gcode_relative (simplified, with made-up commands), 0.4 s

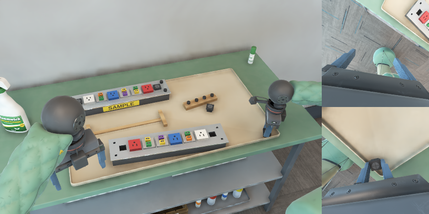R 524 -402 35, 0 0 -100, 70 -72 0, 31. L 544 344 313, 0 0 -100, 0 -100 0, 110. Camera 52 432 1004, 59 -40 -70, -55 -83 1

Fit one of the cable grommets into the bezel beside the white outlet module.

T1 G91 G1 X0.5 Y1.5 Z25.3 A0.0 B0.0 C0.3 S18.1
